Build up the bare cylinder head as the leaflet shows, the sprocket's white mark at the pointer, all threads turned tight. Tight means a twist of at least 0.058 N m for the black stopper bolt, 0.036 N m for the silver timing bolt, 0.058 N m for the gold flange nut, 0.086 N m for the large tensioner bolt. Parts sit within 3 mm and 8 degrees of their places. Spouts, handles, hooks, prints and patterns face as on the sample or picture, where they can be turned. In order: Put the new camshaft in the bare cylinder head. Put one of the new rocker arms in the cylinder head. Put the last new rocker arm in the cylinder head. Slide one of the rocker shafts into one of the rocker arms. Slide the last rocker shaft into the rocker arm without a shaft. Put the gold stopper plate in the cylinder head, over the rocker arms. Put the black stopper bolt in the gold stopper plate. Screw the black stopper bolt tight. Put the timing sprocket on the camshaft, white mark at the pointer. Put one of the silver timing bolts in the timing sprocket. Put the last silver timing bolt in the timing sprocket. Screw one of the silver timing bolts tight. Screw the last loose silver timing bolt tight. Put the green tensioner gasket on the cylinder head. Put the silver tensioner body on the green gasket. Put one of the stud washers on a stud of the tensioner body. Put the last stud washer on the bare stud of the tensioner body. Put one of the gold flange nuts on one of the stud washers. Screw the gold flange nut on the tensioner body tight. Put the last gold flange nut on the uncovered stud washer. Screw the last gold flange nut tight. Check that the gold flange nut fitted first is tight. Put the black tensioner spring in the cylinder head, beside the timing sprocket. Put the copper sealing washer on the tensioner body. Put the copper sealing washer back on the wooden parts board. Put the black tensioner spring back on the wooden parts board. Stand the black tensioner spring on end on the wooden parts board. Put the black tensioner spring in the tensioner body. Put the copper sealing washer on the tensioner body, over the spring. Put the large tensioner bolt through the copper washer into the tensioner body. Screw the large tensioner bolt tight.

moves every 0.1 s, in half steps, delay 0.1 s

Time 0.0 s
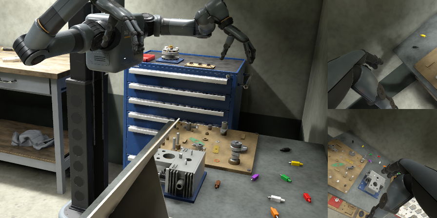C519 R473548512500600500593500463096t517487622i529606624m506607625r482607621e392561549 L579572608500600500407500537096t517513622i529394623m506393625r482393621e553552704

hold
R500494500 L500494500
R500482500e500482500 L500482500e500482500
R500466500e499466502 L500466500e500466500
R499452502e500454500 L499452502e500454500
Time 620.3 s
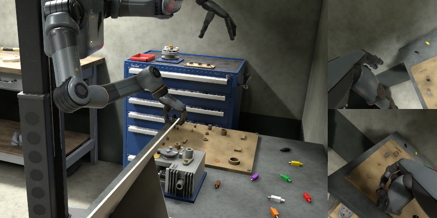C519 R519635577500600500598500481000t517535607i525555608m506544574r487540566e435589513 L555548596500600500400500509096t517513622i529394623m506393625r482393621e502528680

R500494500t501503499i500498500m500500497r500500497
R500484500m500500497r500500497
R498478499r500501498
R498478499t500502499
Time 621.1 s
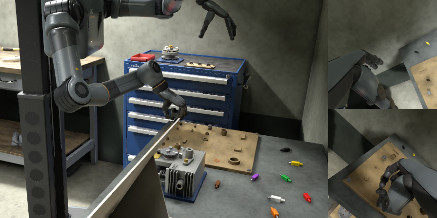C519 R519630577500600500598500481000t517535607i525555609m506544569r487541561e435589513 L555548596500600500400500509096t517513622i529394623m506393625r482393621e502528680

hold
R500490497
R499476492
R501454478e504484481
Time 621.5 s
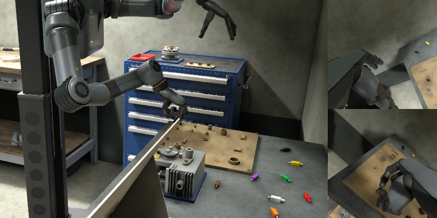C519 R519628577500600500598500481000t517535607i525555609m506544569r487541561e436588513 L555548596500600500400500509096t517513622i529394623m506393625r482393621e502528680

R501438464e504476471
R505434445500502500500
R504442429
R504452417
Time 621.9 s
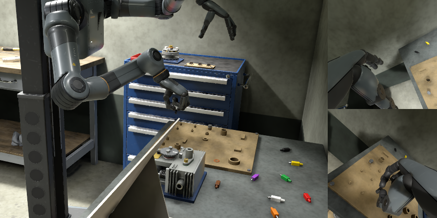C519 R520616567500600500598500480000t517535607i525555609m506544569r487541561e435584507 L555548596500600500400500509096t517513622i529394623m506393625r482393621e502529680

R505460410
R505468406500502500500
R506474404
R506478404499502502500t501503499i500497498e462450461
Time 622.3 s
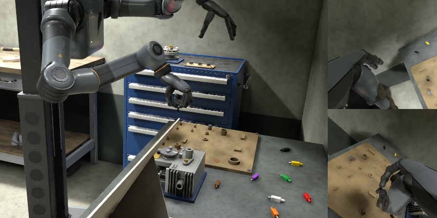C519 R521608548500600501598500479000t517535607i525555609m506544569r487541561e427576497 L555548595500600500400500509096t517513622i529394623m506393625r482393621e502529680

R505482403m500500499r500500499
R505486403500502500500m500500498r500500498
R506488401t501504498i500496498m500500497r500501498
R507490400r500501498
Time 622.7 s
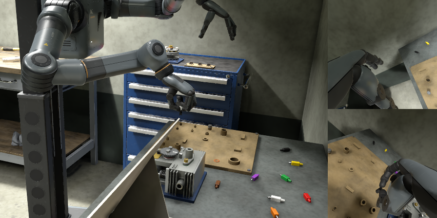C519 R522604527500600501598501478000t517535607i525554609m506544567r487541560e419566490 L555548596500600500400500509096t517513622i529394623m506393625r482393621e502529680

R506492401t501505498m500501498r500501498
R506494401500502500500m500501498
R506496401
R506496401498502499500
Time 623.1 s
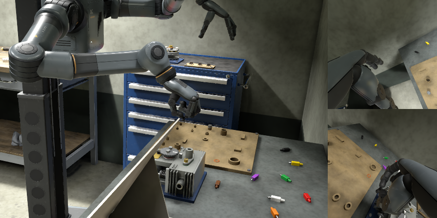C519 R523603506499600501597501478000t517535608i525554609m506545564r486543557e412559487 L555548596500600500400500509096t517513622i529394623m506393625r482393621e502529680

R506498401498502499500
R507500400
R506504404500502500500
R505514420
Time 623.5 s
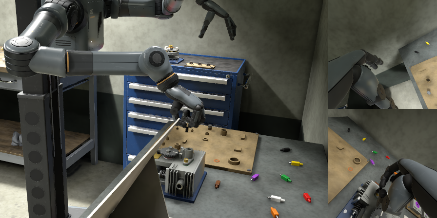C519 R524602484500600501597500477000t517535608i525554609m506545564r486543557e410555486 L555548596500600500400500509096t517513622i529394623m506393625r482393621e502529680

R504522439
R501522464
R500516486e503500500
R500510497r500500499
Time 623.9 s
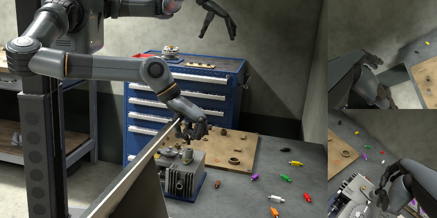C519 R525607473500600501597501477000t517535608i525554609m506545564r486543557e411555486 L555548595500600500400500509096t517513622i529394623m506393625r482393621e502529680

Rt501503499i500498499m500500501r500500501
Rm500499502r500499502
Rm500499503r500499503
Rm500499503
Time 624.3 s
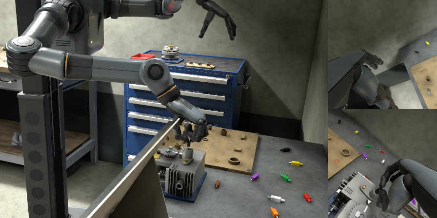C519 R525608473500600501597500476000t517535608i525554609m506544565r487542559e411555486 L555548596500600500400500509096t517513622i529394623m506393625r482393621e502529680

R499502502
R499504502502502501500
R500504500
R500506500
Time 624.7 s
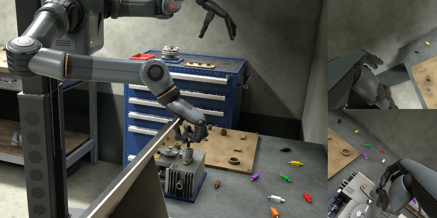C519 R525608473499600502597501476000t517535608i525554609m506544568r487542560e411555486 L555548596500600500400500509096t517513622i529394623m506393625r482393621e502529680

R500506500
R500504500
R500502500
R500504500
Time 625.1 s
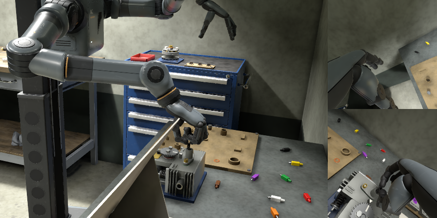C519 R525609473499600502597501476000t517535608i525555609m506544568r487542560e412555486 L555548595500600500400500509096t517513622i529394623m506393625r482393621e502529680

R501504498
R501504498
R501506498
R500508500i500497499
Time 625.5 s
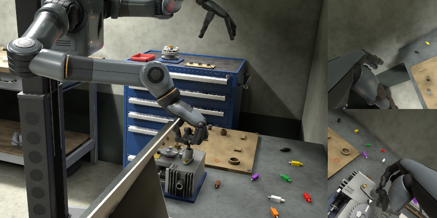C519 R525609473499600502597501476000t517535608i525555609m506544568r487542560e412555486 L555548596500600500400500509096t517513622i529394623m506393625r482393621e502529680

R499512502t501504498m500501499
R499516502t501505498i500496499m500501498r500500499
R497520500r500501498
R501514498i500496498m500500498
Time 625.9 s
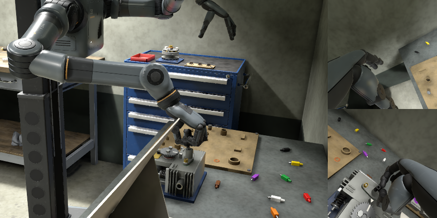C519 R525612473499600502597501476000t518538607i524552608m506545566r487542559e412556486 L555548596500600500400500509096t517513622i529394623m506393625r482393621e502529680

R501506498t500503499i500497498m500500498r500501498
Ri500497499
Rr500500499
Rm500500499r500500499
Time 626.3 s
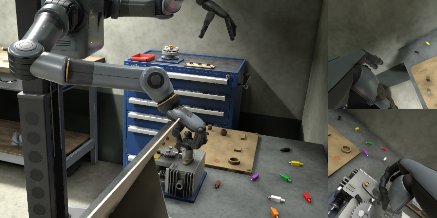C519 R525613473499600502597501476000t518539606i524550608m506545564r486543557e412557486 L555548596500600500400500509096t517513622i529394623m506393625r482393621e502529680

hold
Rt501500500i500501500m500500502r500499502
Rt500495501i501507501m500499507r500499505
Rt500492502i501511501m500499508r500497507
Rt500493501m500500506r500498507
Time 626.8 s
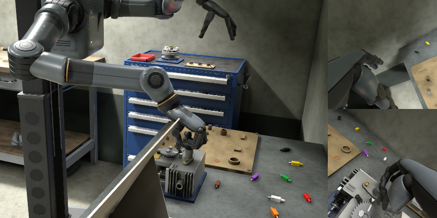C519 R525613473499600502597501476000t518538607i524553608m506544567r487542559e412557486 L555548595500600500400500509096t517513622i529394623m506393625r482393621e502529680

Rm500500505r500499505
Ri500502500
Rm500500502
R500498500r500500501
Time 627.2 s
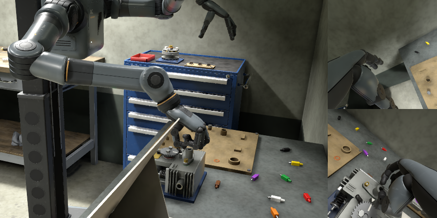C519 R525613473499600502597501476005t518531608i525562609m506543574r487540566e412557486 L555548596500600500400500509096t517513622i529394623m506393625r482393621e502529680

R499492502
R499484502
R500480500
R500478500
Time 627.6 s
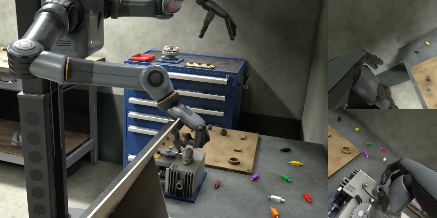C519 R525611473499600502597501476005t518531608i525562609m506544575r487540567e412556486 L555548595500600500400500509096t517513622i529394623m506393625r482393621e502529680

R500486500
R500494500
hold
hold
R502492504500498500500
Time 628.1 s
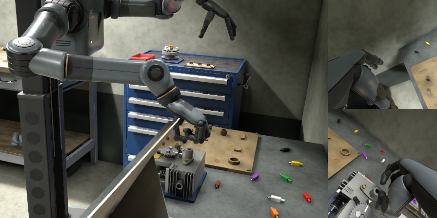C519 R525608473499600502597501476005t518531608i525562609m506544575r487540567e412555486 L555548595500600500400500509096t517513622i529394623m506393625r482393621e502529680

R506484509500494500500t499497500i500503500
R519478525500486500500t499496500i500504500
R534478546500478500500
R548490563500472500500t500498500
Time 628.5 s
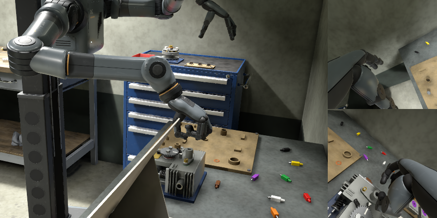C519 R527606475499600502598501481009t517529608i526564609m506544575r487540567e413554485 L555548595500600500400500509096t517513622i529394623m506393625r482393621e502529680

R556504574500470500500
R558516578498468499500
R556526576498466499500
R552540571498466499500
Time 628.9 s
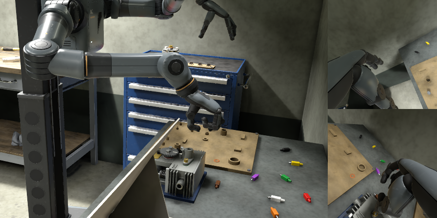C519 R538606490499600501600501503011t517527608i526566609m506544575r487540567e424557486 L555548596500600500400500509096t517513622i529394623m506393625r482393621e502529680

R548552563501468498500
R539566552501468498500
R532578542500468497500
R521582529498470499500
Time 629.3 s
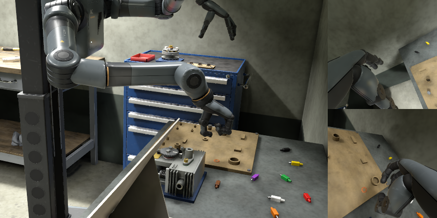C519 R548617504499600500596501527011t517527608i526566609m506544575r487540567e437564492 L555548596500600500400500509096t517513622i529394623m506393625r482393621e502529680

R512576518498476499500
R504554508500484497500
R500532503501492498500
R500512500
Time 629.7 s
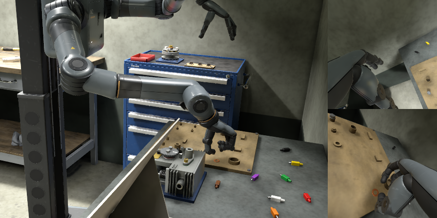C519 R552632508500600500590500544011t517527608i526566609m506544575r487540567e443569497 L555549596500600500400500509096t517513622i529394623m506393625r482393621e502529680

R500504500
hold
hold
R500502500
R500508500
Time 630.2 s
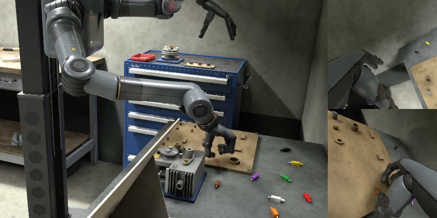C519 R552634508500600500589500545011t517527608i526566609m506544575r487540567e444570498 L555548596500600500400500509096t517513622i529394623m506393625r482393621e502529680

R500518500
R500522500
R498518499
R498512499
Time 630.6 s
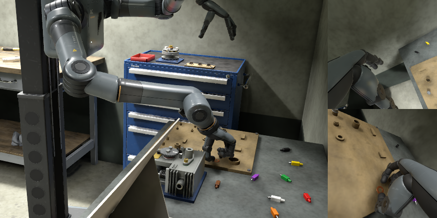C519 R552638508500600500589500545011t517527608i526566609m506544575r487540567e444571499 L555548596500600500400500509096t517513622i529394623m506393625r482393621e502529680

hold
hold
Rt500503500i500497500
Rt500505500i499495500
hold
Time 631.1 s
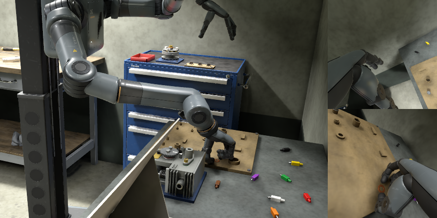C519 R552639508500600500589500545011t517527607i526565609m506544575r487540567e445571499 L555548596500600500400500509096t517513622i529394623m506393625r482393621e502529680

Ri499495500
Ri499495500
R500502500t500498499i500499499
Rt501502498i500497497m500500498r500500498
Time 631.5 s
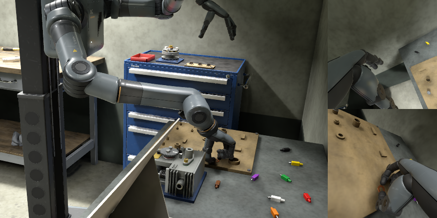C519 R552639508500600500589500545005t517530608i525560609m506544575r487540567e445571499 L555548596500600500400500509096t517513622i529394623m506393625r482393621e502529680

Rt501505498i499495497m500500497r500500497
R500500500t501506498m500500497r500500497
R500498500t501507498i499493498m500500497r500500497
R500494500t501508498i499493497m500500497r500500497
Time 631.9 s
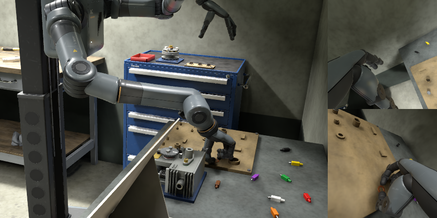C519 R552639508500600500589500545005t517530607i525560608m506544572r487540564e445571499 L555548596500600500400500509096t517513622i529394623m506393625r482393621e502529680

R500486500t501508497m500500497r500500497
R500482500t501509497i499492496m500500497r500500497
R500480500
R500484500m500500497r500501497
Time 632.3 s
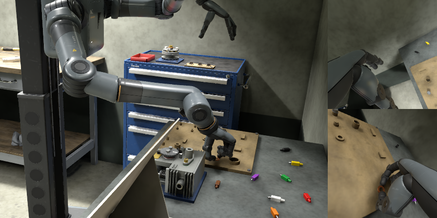C519 R552637508500600500589500545005t517530608i525560609m506544568r487540560e444571499 L555548595500600500400500509096t517513622i529394623m506393625r482393621e502529680

R500490500
hold
Rm500501498r500501499
hold
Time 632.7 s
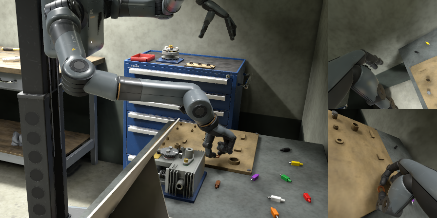C519 R552634508500600500589500545005t517530608i525560609m506544564r487542557e444570498 L555548595500600500400500509096t517513622i529394623m506393625r482393621e502529680

R500498500
R500488500500502500500
R498474499498506499500
R493450493500516500500
R488428486500524500500
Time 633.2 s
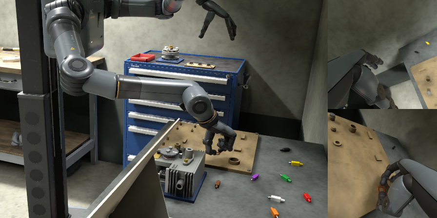C519 R552631508500600500591500542005t517530608i525560609m506545564r487542557e443569497 L555548596500600500400500509096t517513622i529394623m506393625r482393621e502529680

R478418475500528500500
R472418463500530500500
R464430450500532500500
R456442442500532500500
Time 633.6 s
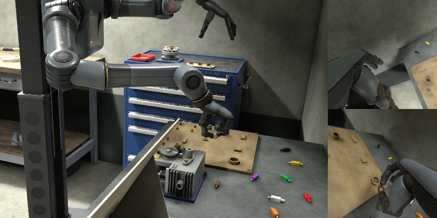C519 R547613501501600499598500522005t517530608i525560609m506545564r487542557e435564491 L555548596500600500400500509096t517513622i529394623m506393625r482393621e502529680

R448456431500532500500e440460475
R446468428500532500500
R444480424500532500500
R445492425500532500500
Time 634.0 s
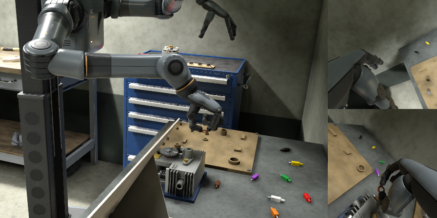C519 R536605486501600499600499497005t517530608i525560609m506545564r487542557e423556486 L555548595500600500400500509096t517513622i529394623m506393625r482393621e502528680

R453506435500528500500
R463518449500524500500
R478520469499516502500
R489518488
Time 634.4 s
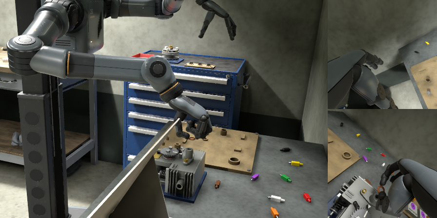C519 R526606474501600499597499478005t517530608i525560609m506545564r487542557e413554485 L555548595500600500400500509096t517513622i529394623m506393625r482393621e502528680

R498510496
R500504500500500500500
hold
R499500502
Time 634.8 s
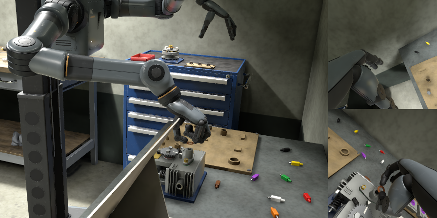C519 R526608473501600499597499476005t517530608i525560609m506545564r487542557e412554486 L555548596500600500400500509096t517513622i529394623m506393625r482393621e502528680

hold
R500504500
R500510500
R500518500498500499500
R499520502
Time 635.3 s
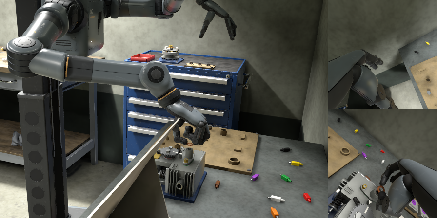C519 R525610473501600499597499476005t517530608i525560609m506545564r487542557e412555486 L555548596500600500400500509096t517513622i529394623m506393625r482393621e502528680

R499514502
R500508500
hold
hold
